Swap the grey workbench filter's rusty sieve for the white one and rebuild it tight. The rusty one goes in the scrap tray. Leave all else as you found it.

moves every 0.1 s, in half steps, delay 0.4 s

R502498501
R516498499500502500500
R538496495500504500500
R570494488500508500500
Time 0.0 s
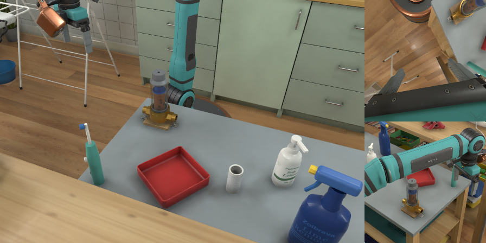C539 R413612483500600500577500436110

R601490484500512500500
R625488479500516500500
R639488477500518500500
R645490475500518500500
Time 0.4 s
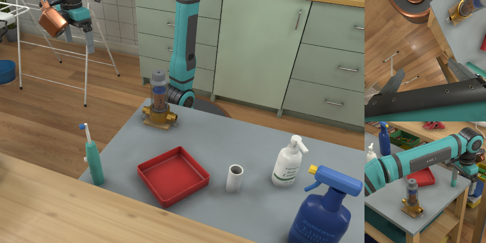C539 R416612482500600500576500435110

R645490477499518498500
R635490478498516499500
R620490482498514499500
R594492486
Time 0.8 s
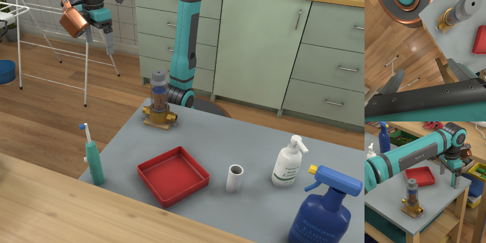C539 R435611479500600501571501429110

R566494490499506498500
R540496495
R520496498
hold
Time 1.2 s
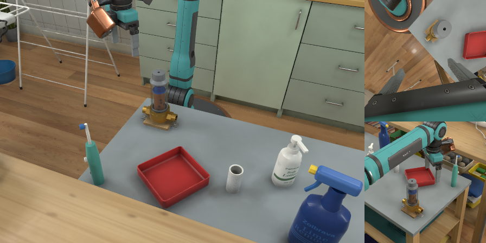C539 R453609475499600500565501424110

hold
hold
hold
hold
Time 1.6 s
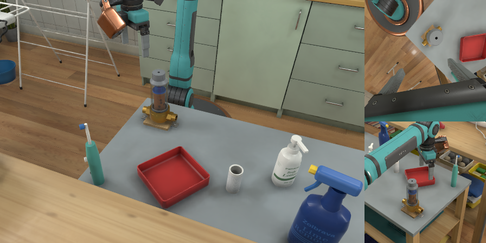C539 R462609474500600500563500422110

hold
hold
R503496503
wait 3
R502498501500502500460
R513504501500514500460
R525510501500530500460
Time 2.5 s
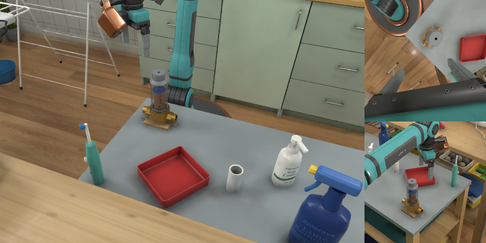C539 R462609474500600500563500422110

R546520499500554500500
R560528499500574500500
R568532497500586500500
R568532497500590500500
R560528498500580500500
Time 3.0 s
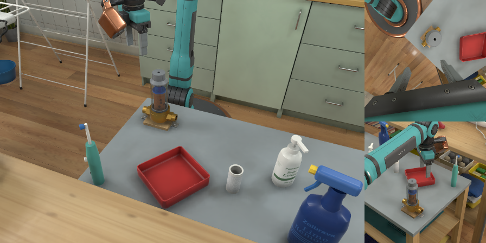C539 R463609474500600500560500420076

R548522499500564500500
R535514500500540500500
R523508502
R515504502500508500500
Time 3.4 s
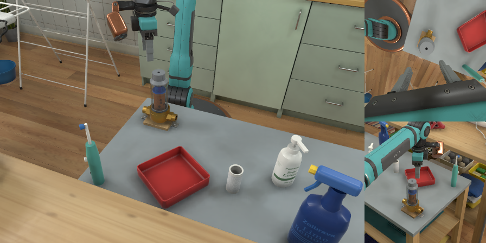C539 R472613473500600500526500403069

hold
hold
hold
hold
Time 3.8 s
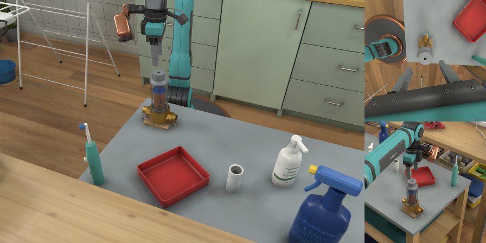C539 R479617473500600500492500400069

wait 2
R501508502500520500493
R501518502500542500500
R501532502500574500500
R501540502500600500500
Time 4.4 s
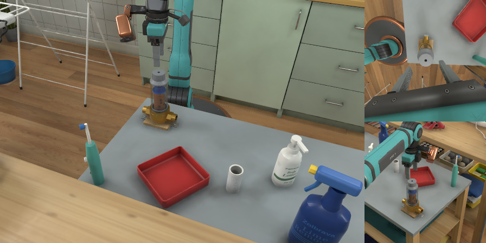C539 R480618473500600500491500400069

R501548502500616500500
R501550502500624500500
R500544500500628500500
R501538502500626500500
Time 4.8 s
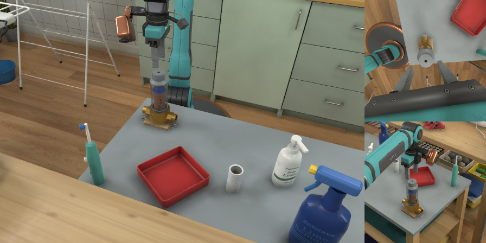C539 R480619473500600500479500402062

R501530502500610500500
R501524502500586500500
R501518502500556500500
R500514500
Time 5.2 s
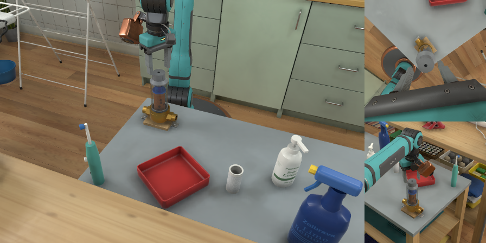C539 R480627473500600500426500433062

hold
R501504502500502500460
R501500502500500500460
R502498501500500500460
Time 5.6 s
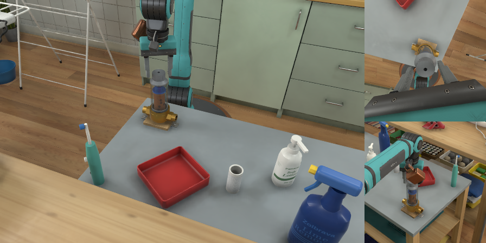C539 R480632473500600500401500484062

R502498501500500500490
R502498501500500500490
R502498501500500500490
hold
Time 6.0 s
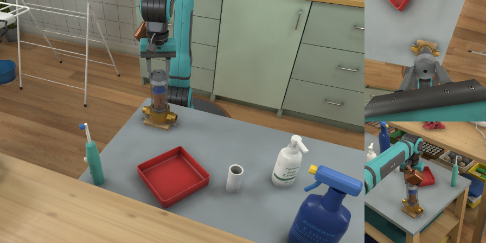C539 R480634473500600500400500492048

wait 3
R501498502500454500500
R501498502500408500500
R502498501500368500500
R502498501500352500500
R502498501500348500500
R502498501500348500500
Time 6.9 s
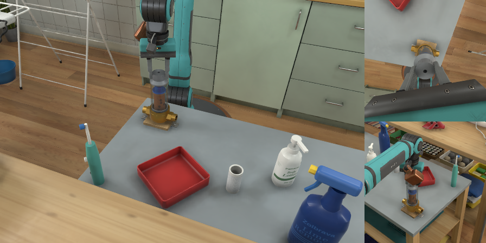C539 R480634473500600500401500489043

R502498501500348500500
R503498503500348500500
R503498503500348500500
R503498503500348500500
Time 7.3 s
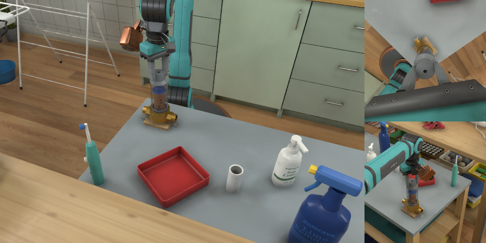C539 R480633473500600500427500432043

R503498503500346500500
R503498503500346500500
R503498503500346500500
R503498503500348500500
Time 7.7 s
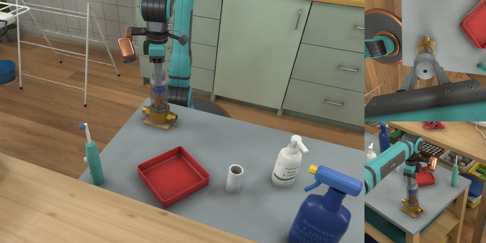C539 R480633473500600500500500400043

R503498503500348500500
R501498504500348500500
R501498504500348500500
R501498504500348500500
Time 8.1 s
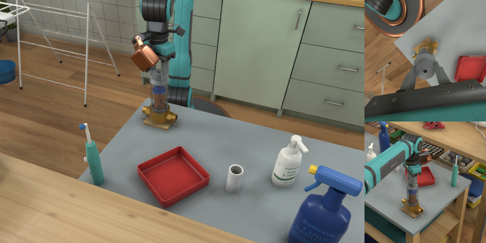C539 R480633473500600500581500441043

R501498504500348500500
R501498504500346500500
R501498504500346500500
R501498504500346500500
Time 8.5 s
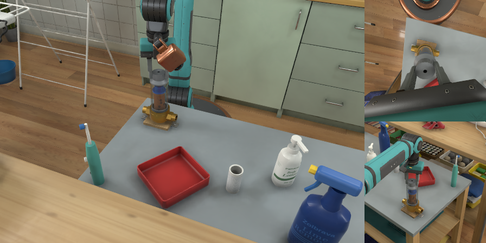C539 R480633473500600500598500519043

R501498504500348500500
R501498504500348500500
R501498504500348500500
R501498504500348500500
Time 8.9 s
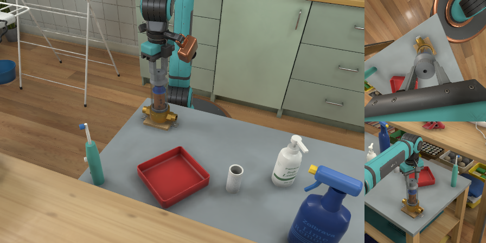C539 R480633473500600500552500585043

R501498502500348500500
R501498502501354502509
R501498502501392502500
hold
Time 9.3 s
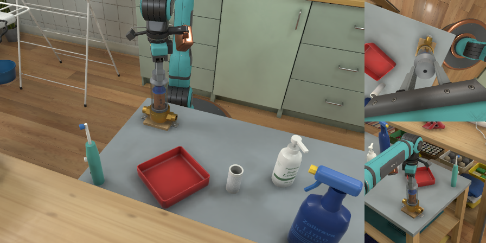C539 R480633473500600500483500599043

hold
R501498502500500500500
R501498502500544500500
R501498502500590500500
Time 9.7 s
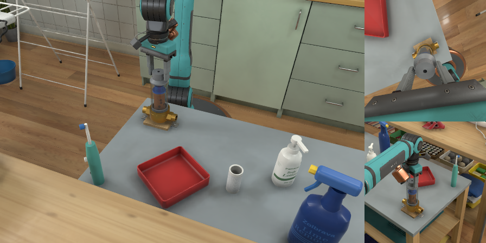C539 R480633473500600500413500550054

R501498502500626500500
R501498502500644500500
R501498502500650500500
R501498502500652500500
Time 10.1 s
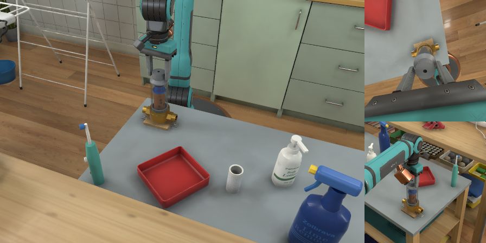C539 R480633473500600500411500545054

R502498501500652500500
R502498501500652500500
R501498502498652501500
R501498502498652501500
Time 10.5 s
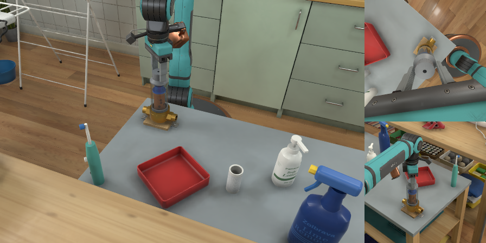C539 R480633473500600500462500592054

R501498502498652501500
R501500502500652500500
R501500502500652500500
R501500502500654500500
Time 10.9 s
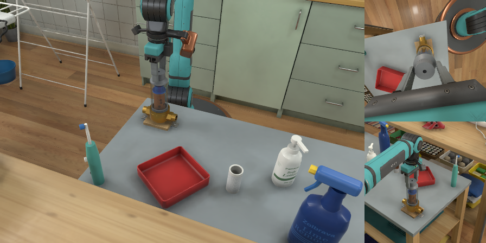C539 R480633473500600501542500591054

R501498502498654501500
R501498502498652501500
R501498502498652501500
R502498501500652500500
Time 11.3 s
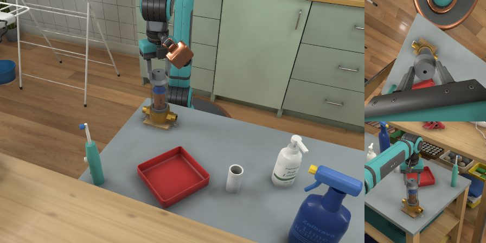C539 R480633473500600501595500531054

R502498501500652500500
R502498501501652502500
R501498502501652502500
R501498502500652500500
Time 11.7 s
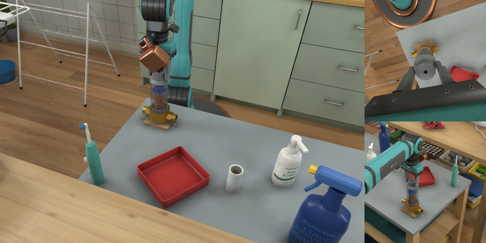C539 R480633473500600500587500450054

R501498502500652500500
R501498502500654500500
R501498502502654499500
R501498502502652499500
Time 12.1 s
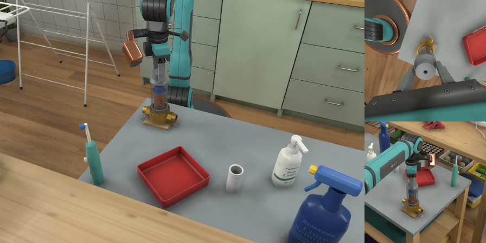C539 R480633473500600500522500403054

R501498502500652500500
R502500501500644500500
R502500501500606500500
R502498501500562500500
